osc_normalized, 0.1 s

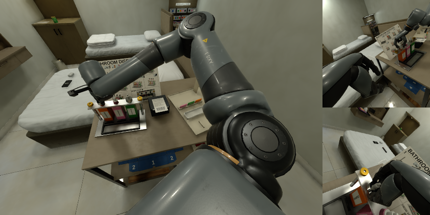R 626 -46 170, -1 0 -100, 100 8 -1, 26, tips 16 25 123, 26 69 125, 6 67 124, -13 41 58. L 617 355 304, -16 -30 -94, -68 72 -12, 12, tips 17 -26 124, 25 -67 125, 6 -44 75, -13 -40 66. Base. Head -38 48. Camera 112 -49 564, 53 -41 -74, -62 -79 0

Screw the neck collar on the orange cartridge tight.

[0.003, 0.007, -0.001, -0.006, -0.011, -0.315, 0.75, 0.000, 0.000, 0.000, 0.000, 0.000, 0.000, 0.000, 0.000, 0.000, 0.000, 0.000, 0.000, 0.000, 0.000, 0.000, 0.000, 0.000, 0.000, 0.74, 0.000, 0.000, 0.000, 0.000, 0.000, 0.000, 0.000, 0.000, 0.000, 0.000, 0.000, 0.000, 0.000, 0.000, 0.000, 0.000, 0.000]
